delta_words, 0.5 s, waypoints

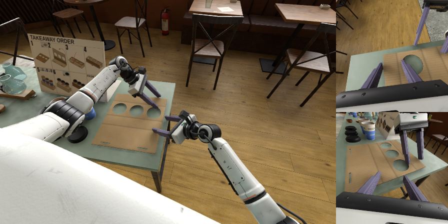R -31 559 369, -66 56 51, 63 2 78, 80. L -60 554 515, 57 82 -3, -15 7 -99, 66. Base. Head 23 52. Camera 577, 0 78 62, 100 0 0

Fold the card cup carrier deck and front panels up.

R right 2 down 7 near 2 tipright 1 L left 3 up 51 near 15 tipaway 19 tipright 3 close 9 B500500500 E499500
